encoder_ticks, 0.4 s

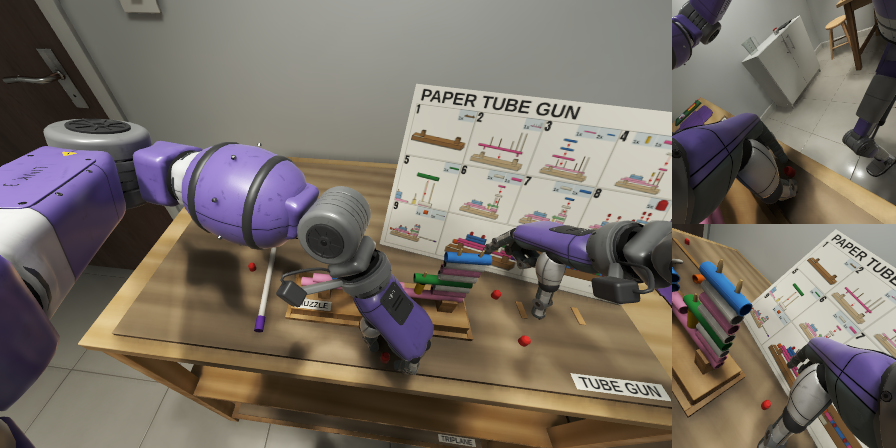R joints 108 53 -83 116 66 -56 26, 510 -101 71, 0 0 -100, 75 66 0, 71, tips 15 -12 123, 15 105 124, 6 44 74, -10 40 66. L joints 104 50 -93 132 85 -51 -22, 323 33 26, 0 0 -100, 15 99 0, 15, tips 15 -26 124, 15 -68 126, 6 -43 74, -10 -40 66. Torso joints 372. Base. Head 28 46. Camera 175 38 432, 61 33 -72, 47 -88 0
3273,2649,1099,3365,2802,1411,2343,71,15,-12,123,15,105,124,6,44,74,-10,40,66,3235,2621,994,3547,3016,1471,1803,15,15,-26,124,15,-68,126,6,-43,74,-10,-40,66,372,0,0,2048,2367,2572

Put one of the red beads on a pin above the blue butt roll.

3273,2649,1099,3365,2802,1411,2343,71,15,-12,123,16,105,124,6,44,74,-10,40,65,3233,2621,993,3546,3013,1473,1801,11,15,-29,124,15,-65,125,6,-44,74,-10,-40,66,372,0,0,2048,2365,2572
